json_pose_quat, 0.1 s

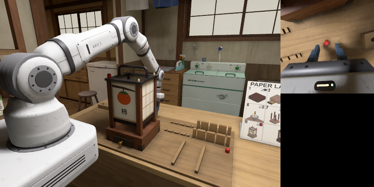R 691 -32 65, -17 3 -98, 18 98 0, 45. Base. Camera -166 -444 482, 83 48 -30, 50 -87 -2
{"arm": {"position": [0.691, -0.032, 0.065], "rotation": [0.087, -0.089, -0.992, -0.010], "gripper": 0.045}, "base": [0.000, 0.000, 0.000]}

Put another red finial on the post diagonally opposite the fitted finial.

{"arm": {"position": [0.689, -0.032, 0.054]}}
